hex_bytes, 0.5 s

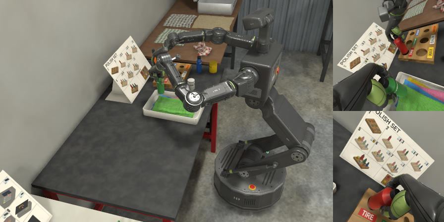R -115 1065 1863, 0 100 0, -95 0 32, 42, tips 15 15 124, 24 72 125, 7 72 125, -10 43 56, -22 42 51. L -108 1033 1624, 0 100 1, 55 1 -84, 34, tips 15 -18 124, 24 -68 125, 7 -65 125, -10 -43 56, -22 -42 51. Base. Camera 1206, -4 61 79, 100 6 0

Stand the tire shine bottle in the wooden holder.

7F580886B800800800B67800800800800800800800800800800800800800800800800800800800800800CD5800800800800800800800800800800800800800800800800800800
